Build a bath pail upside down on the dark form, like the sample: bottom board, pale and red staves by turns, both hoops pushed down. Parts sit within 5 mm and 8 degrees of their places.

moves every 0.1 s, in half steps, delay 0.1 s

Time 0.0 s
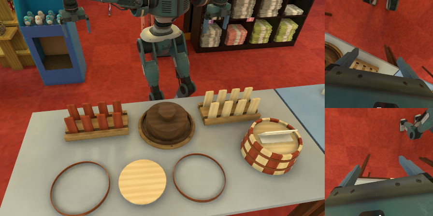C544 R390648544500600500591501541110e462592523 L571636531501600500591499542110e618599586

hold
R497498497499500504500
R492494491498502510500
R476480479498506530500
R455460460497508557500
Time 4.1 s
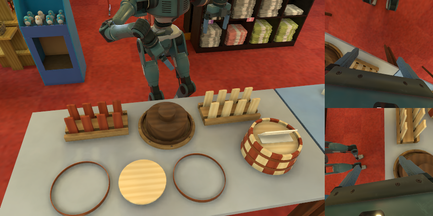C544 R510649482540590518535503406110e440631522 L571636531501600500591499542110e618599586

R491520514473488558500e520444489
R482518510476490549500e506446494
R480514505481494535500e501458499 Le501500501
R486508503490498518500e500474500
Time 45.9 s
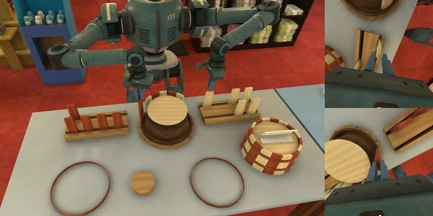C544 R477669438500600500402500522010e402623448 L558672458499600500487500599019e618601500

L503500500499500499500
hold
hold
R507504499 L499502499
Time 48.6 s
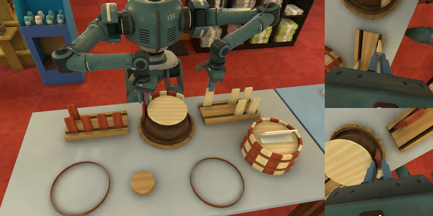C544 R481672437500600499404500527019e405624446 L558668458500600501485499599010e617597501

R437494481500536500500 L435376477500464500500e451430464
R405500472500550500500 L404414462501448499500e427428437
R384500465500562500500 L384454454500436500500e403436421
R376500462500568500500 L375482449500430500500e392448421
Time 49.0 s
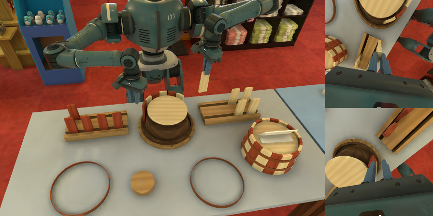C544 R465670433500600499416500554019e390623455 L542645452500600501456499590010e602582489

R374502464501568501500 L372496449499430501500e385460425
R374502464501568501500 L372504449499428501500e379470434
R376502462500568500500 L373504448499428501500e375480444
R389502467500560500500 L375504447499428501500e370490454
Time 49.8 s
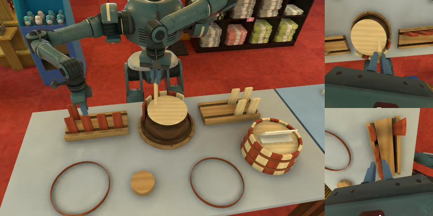C544 R420671419500600500485500599019e371622477 L488644430501600501400501506010e547577469

R499500499 L439510473499464501500
L470536484499480501500
L490566493
L499594496
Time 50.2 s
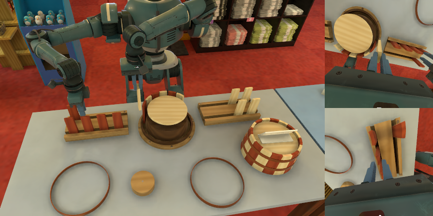C544 R419671419500600500486500599019e371622477 L477649426500600500401500483010e538582466

L500606497499500499500
R500500500 L501586499
L501554501500500500500e504534484
L501524501e509524489
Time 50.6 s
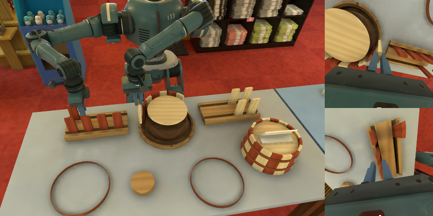C544 R419671419500600500486500599019e371622477 L477668425501600500401501483010e537591462

hold
hold
L500500500
hold
R500502500 L507504501
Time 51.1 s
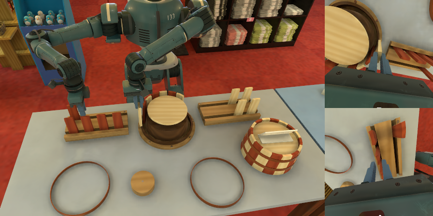C544 R419671419500600500486500599019e371622477 L477670425500600500401500483010e538592462

R500506500 L514508503500502500500
R500514500 L520512503
R500524500 L520516503501502499500
R499530499 L514522503501502499500
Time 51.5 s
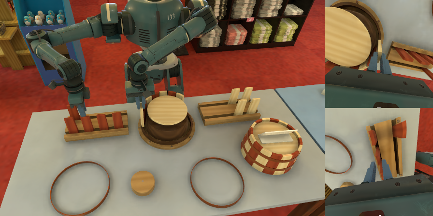C544 R420673419500600500486500599019e371623477 L480672426500600500401500484010e541592461

R499528499 L506526503500504500500
R500520500 L500524503
R500512500 L499516501
R500506500 L499508501
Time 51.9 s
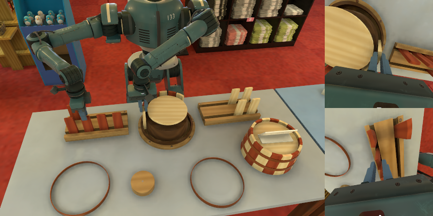C544 R419678419500600500486500599019e371624477 L481677426501600500401501486010e541594461

hold
hold
hold
R500500500500500500481 L500500500500500500510
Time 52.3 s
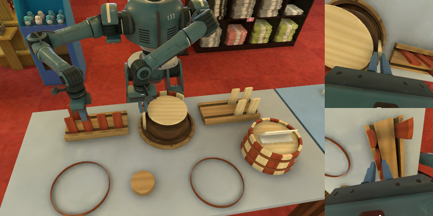C544 R419679419500600500486500599019e371624477 L481678426501600500401501486010e541594461

L500500500500500500509
hold
hold
hold
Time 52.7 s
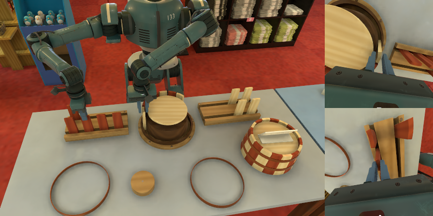C544 R419679419500600500486500599010e371624477 L481678427501600500401501486019e541594461

hold
R500484500 L500488500
R500462500 L501476499
R501420499 L504464501
R503386500 L513462502500496500500
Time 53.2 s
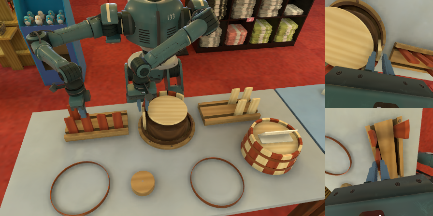C544 R419670419500600500486500599010e371622477 L482673426501600500401501486019e542592461

R506370500500492500500 L540476506500484500500
R513378499500480500500e519464473 L571490509500472500500
R537414497501454501500e526466466 L603498514500460500500
R565454495500426500500e534472458 L626500517500450500500
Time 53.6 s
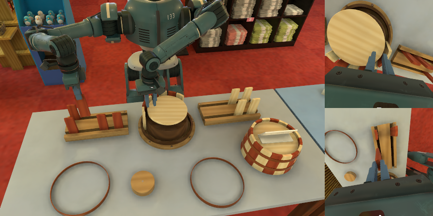C544 R423645419500600500469500595010e374615472 L496670428500600500406500467019e554585464

R593482492500406500500e546480447 L637502520501446499500
R615494491500396500500e557472441 L638498518501444499500
R626504491500392500500e570470440 L640500520501444499500e617498545
R626508491499392499500e578482440 L640500520500446500500e637532548
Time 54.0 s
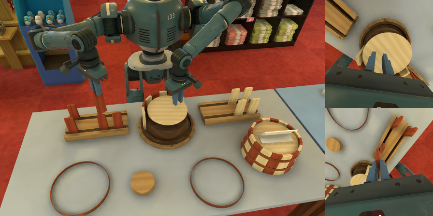C544 R446643417499600500412499548010e387609459 L526670433500600500427500431019e578580473

R626534491499392499500e581504440 L640500520500446500500e640552556
R623566491499392499500e584522446 L637500520501444499500e627558566
R609596491500402500500 L640500520501444499500e610554577
R591608492500420500500 L640500520501446499500e594550584
